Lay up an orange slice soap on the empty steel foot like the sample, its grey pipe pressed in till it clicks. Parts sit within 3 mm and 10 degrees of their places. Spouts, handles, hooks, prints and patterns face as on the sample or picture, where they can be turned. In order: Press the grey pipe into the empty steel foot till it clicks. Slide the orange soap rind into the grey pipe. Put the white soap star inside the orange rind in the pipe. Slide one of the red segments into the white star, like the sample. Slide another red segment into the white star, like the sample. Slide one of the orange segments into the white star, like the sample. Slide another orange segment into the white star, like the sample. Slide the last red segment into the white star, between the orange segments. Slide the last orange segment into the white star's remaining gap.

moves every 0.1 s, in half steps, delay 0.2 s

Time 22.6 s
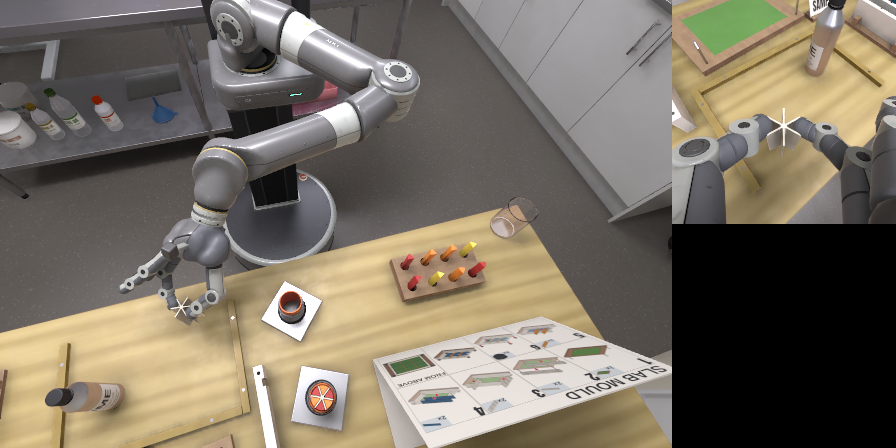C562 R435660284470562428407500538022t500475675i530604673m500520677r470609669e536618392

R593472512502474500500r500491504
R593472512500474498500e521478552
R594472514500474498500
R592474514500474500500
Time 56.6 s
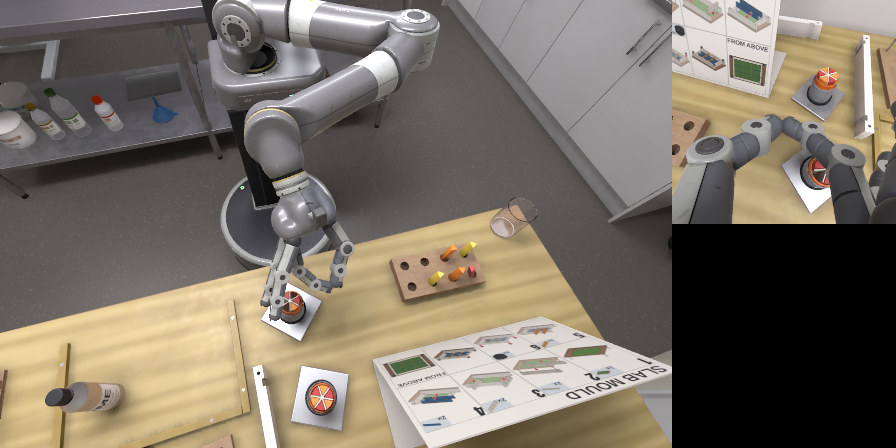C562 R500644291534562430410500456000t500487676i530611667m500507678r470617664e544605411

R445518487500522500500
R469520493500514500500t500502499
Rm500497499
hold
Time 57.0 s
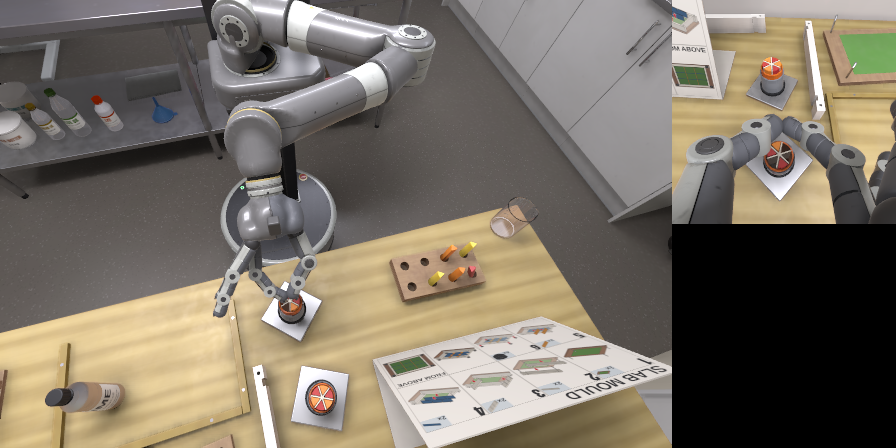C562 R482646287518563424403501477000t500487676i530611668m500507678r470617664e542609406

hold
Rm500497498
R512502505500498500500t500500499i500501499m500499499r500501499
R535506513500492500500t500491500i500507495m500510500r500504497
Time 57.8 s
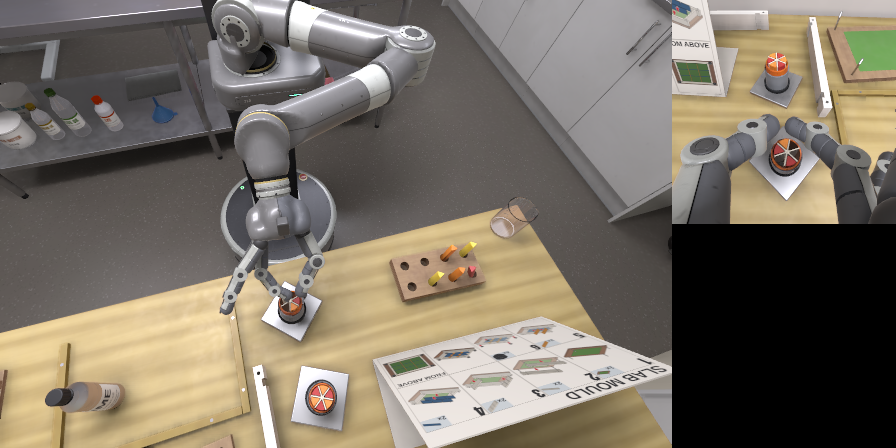C562 R488648289520562424403500475012t500480676i530616663m500515678r470618663e544612411

R596516537500480500500r500504496e512516567
R596516537500480500500r500504496e508516564
R596514535500480500500i500501500m500499500e505508560
R596514535500480500500e503508558
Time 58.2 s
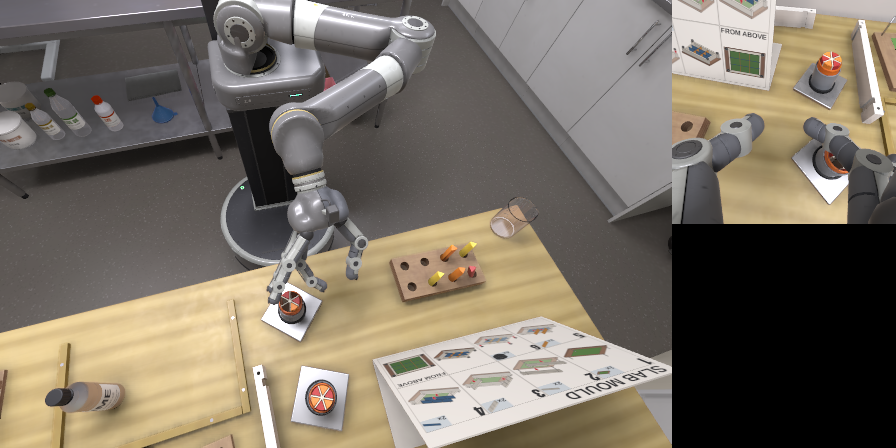C562 R509652298530562428408500461042t500467676i530624657m500532678r470621660e547615426

R594516536502480500500e501514550
R596514535502480500500
R596516535500480500500
R594516538500480500500e496512541
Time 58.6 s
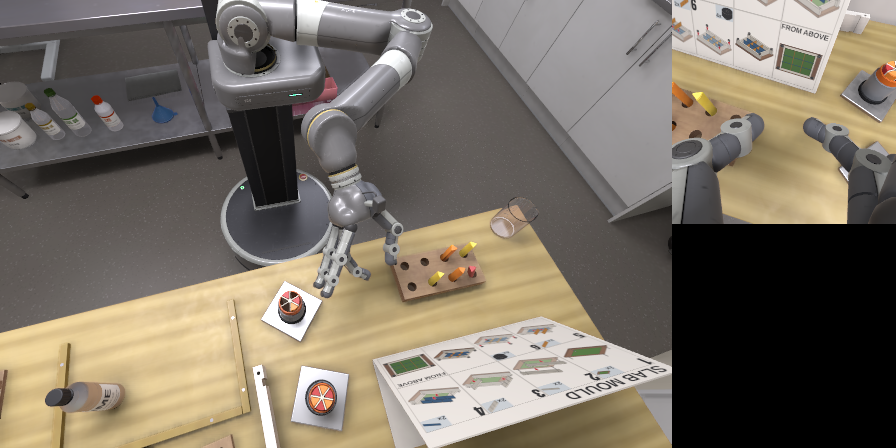C562 R530655306540562433415499448041t500467676i530625656m500531678r470621660e548618439

R596514537500480498500e495514537
R596514535500480498500e495512535
R594514536500480500500e497506530
R592512536500480500500e496506524
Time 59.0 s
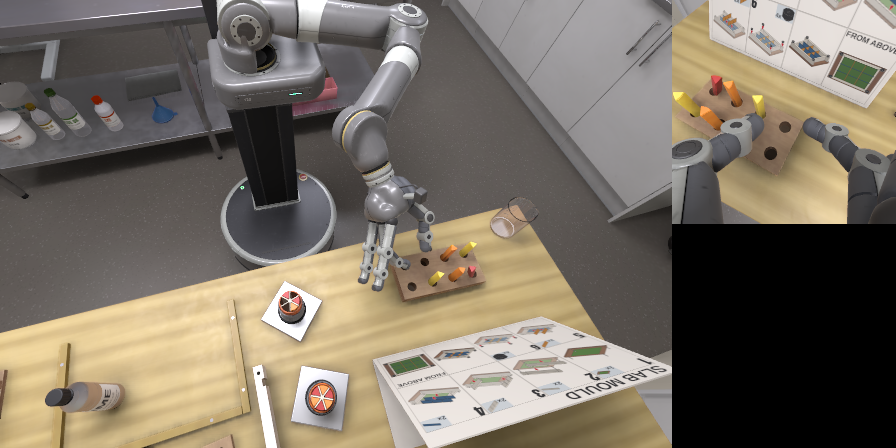C562 R552658314550562440424499436041t500467676i530625657m500531678r470621660e547620449

R581512531500482500500e496510518
R562508522500486500500
R535506513
R512502505500498498500
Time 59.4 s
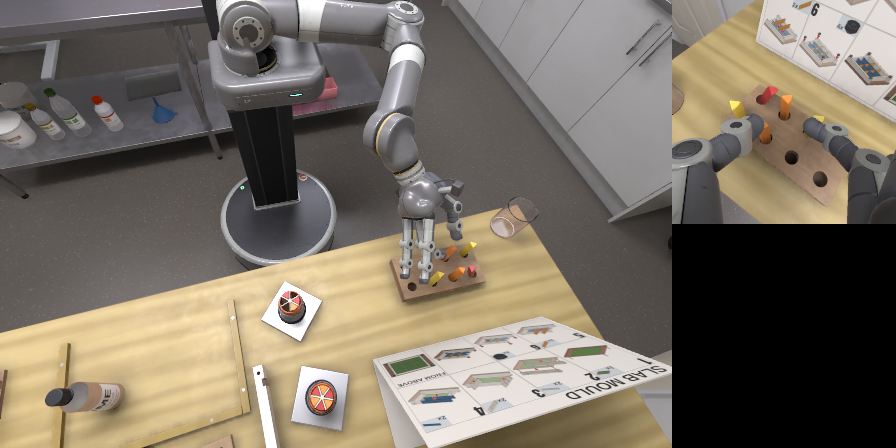C562 R572661322558563448434499425041t500467676i530625657m500531678r470621660e546622455

R502500502500498498500
R498500500
hold
R498512498t500505500m500495500r500504497
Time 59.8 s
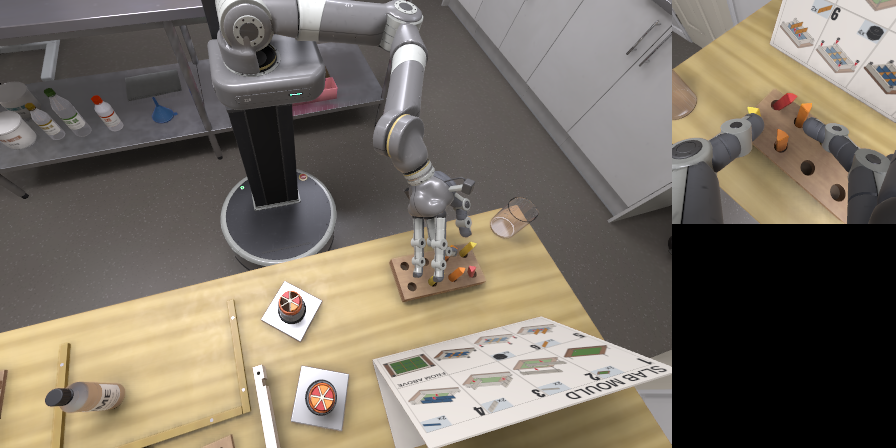C562 R577662323560562450436499423041t500467676i530625657m500531678r470621660e546622456

R498532498500502500500
R500544500t500505500m500495500e496528500
R500542500t500505500m500495500e496530500
R498530500t500505500m500495500e496524502
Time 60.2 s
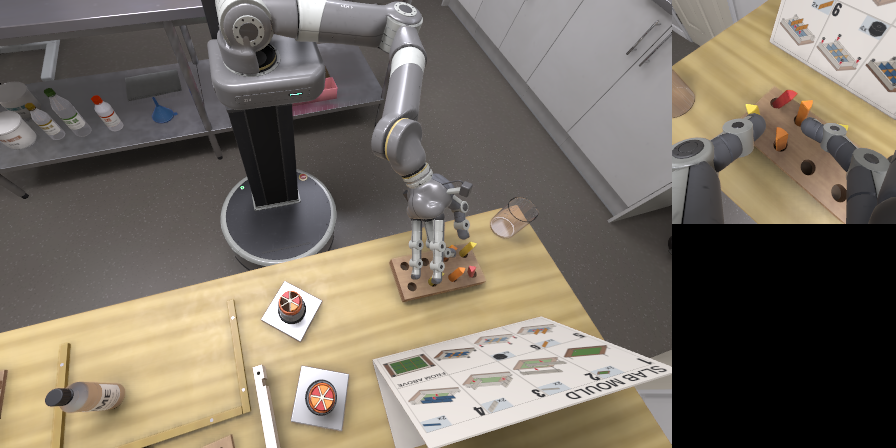C562 R577666323560562450436499423035t500469676i530625657m500527678r470623658e546624456

R498512500t500505500m500495500
Rt500505500m500495500
Rt500505500m500495500
R500500500t500505500m500495500
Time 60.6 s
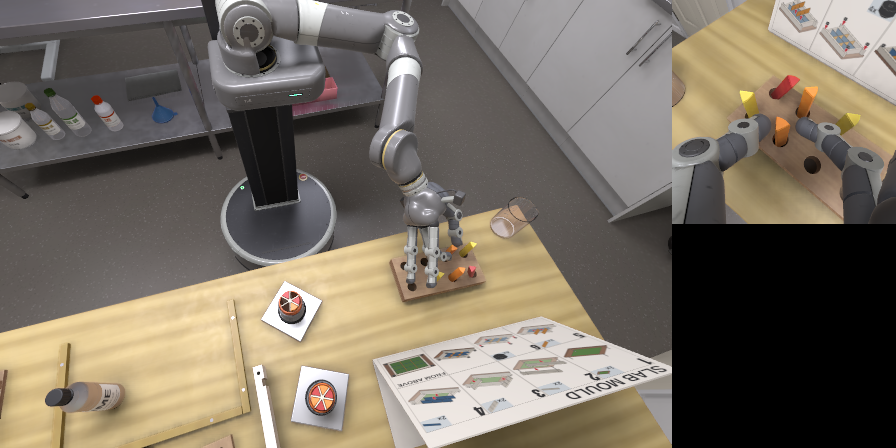C562 R577672323560562450436499423024t500475676i530625657m500522678r470625657e545629456

Rt500505500m500495500
Rt500505500m500495500
Rt500501499m500498499
R500486500t500503498i500498502m500493497r500497503
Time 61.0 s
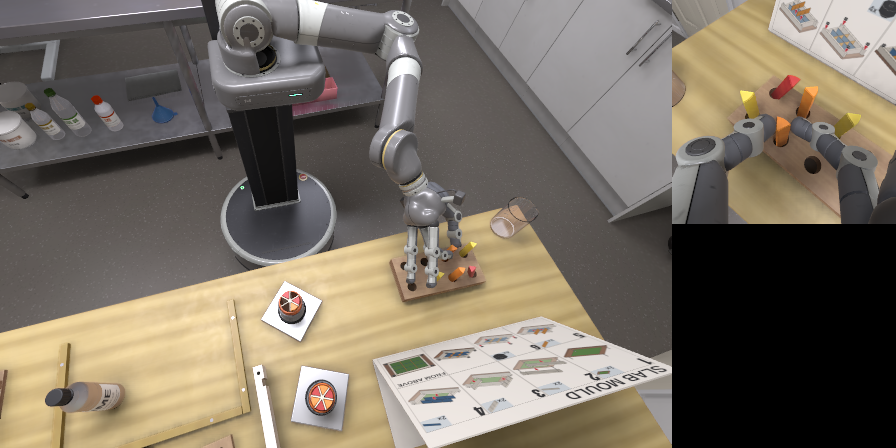C562 R577672323560562450436499423013t500480676i530625657m500517678r470625657e545629456

R500462500t500506497i500494505m500489495r500493506
R492446499500508500500i500491508m500489495r500493506
R477446494500522500500t500507498i500492507m500489496r500492506e500468518
R463458489500530500500i500492506r500492506e496482526
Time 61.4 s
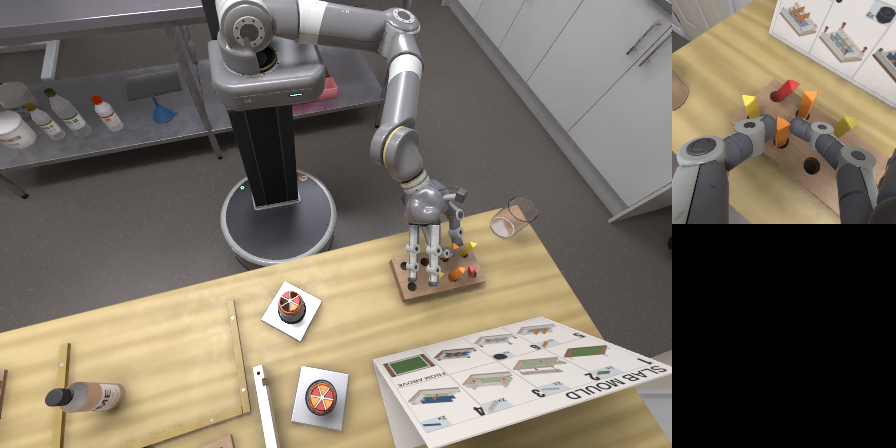C562 R577667323560562449435500424011t500481675i530621660m500515678r470621661e546624457

R446472483500534500500i500492506r500492506e496490522
R436482478500536500500i500494504r500492505e496496520
R432488476500538500500i500498501r500492505
R432488478500538500500r500492505
